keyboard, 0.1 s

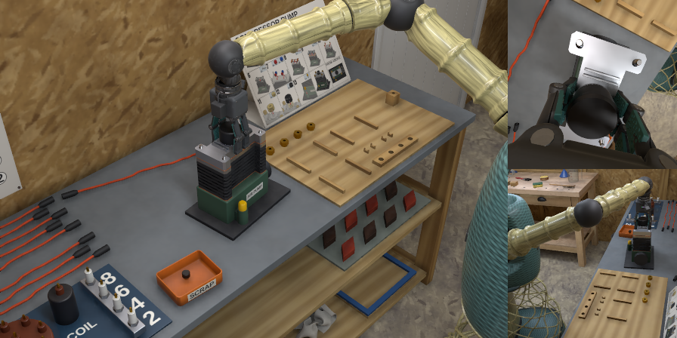R -69 982 1375, 1 100 1, 78 0 -62, 59. Camera 1197, -1 62 79, 100 1 0

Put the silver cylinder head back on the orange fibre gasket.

> f1 s1 x10
